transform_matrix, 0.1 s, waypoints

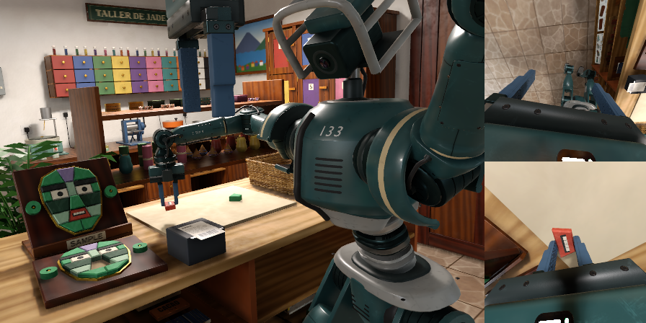R 322 -571 82, -1 0 -100, -99 11 1, 32. L 409 252 423, 0 0 -100, 0 -100 0, 110. Base. Camera 522 657 438, -35 -92 -19, -93 36 -5
right matrix: -0.112 -0.994 -0.011 0.322 -0.994 0.112 0.000 -0.571 0.001 0.011 -1.000 0.082; gripper: 0.032
left matrix: 1.000 0.001 0.000 0.409 0.001 -1.000 0.000 0.252 0.000 0.000 -1.000 0.423; gripper: 0.110
base: 0.000 0.000 0.000

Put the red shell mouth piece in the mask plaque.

right matrix: 0.128 -0.992 -0.007 0.352 -0.992 -0.128 0.000 -0.533 -0.001 0.007 -1.000 0.082; gripper: 0.000
left matrix: 1.000 0.001 0.000 0.408 0.001 -1.000 0.000 0.252 0.000 0.000 -1.000 0.423
base: 0.000 -0.001 0.000
